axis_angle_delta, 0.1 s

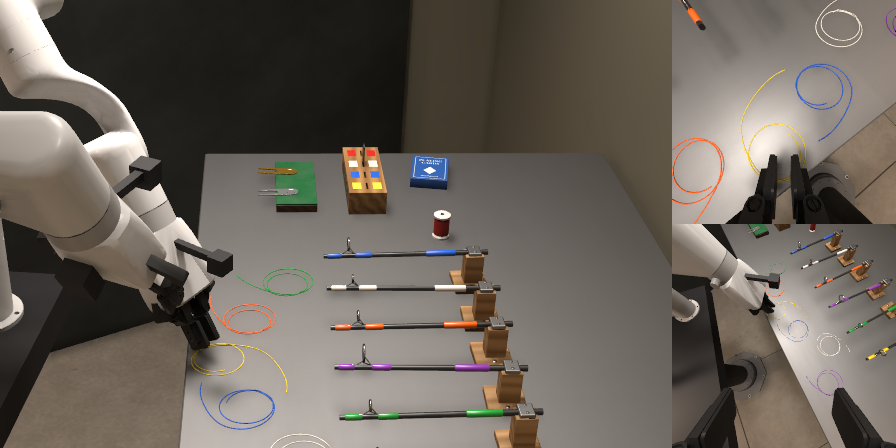R 437 -145 281, 15 53 -84, 95 -32 -4, 89. L 454 111 49, 44 -23 -87, -46 -89 0, 13. Camera 703 -1127 930, -5 87 -49, 100 7 3

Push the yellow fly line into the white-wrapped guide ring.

right position: 0.0 0.0 0.0
left position: 0.2 0.0 0.0; rotation: 0.70 0.26 -0.67 0.7
